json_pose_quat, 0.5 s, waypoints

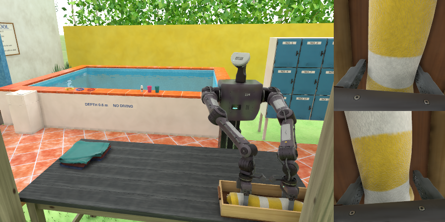R 672 -85 32, 22 -3 -97, 97 -10 23, 81. L 697 130 31, 22 -2 -97, -97 10 -22, 81. Base. Camera 1661 -443 898, -94 -5 -34, -5 100 -1
{"right": {"position": [0.672, -0.085, 0.032], "rotation": [0.086, 0.738, 0.665, 0.075], "gripper": 0.081}, "left": {"position": [0.697, 0.130, 0.031], "rotation": [0.075, -0.664, 0.739, -0.083], "gripper": 0.081}, "base": [0.000, 0.000, 0.000]}

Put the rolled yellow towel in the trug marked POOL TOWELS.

{"right": {"position": [0.670, -0.084, 0.036], "gripper": 0.104}, "left": {"position": [0.693, 0.131, 0.036], "rotation": [0.076, -0.664, 0.739, -0.083], "gripper": 0.104}}
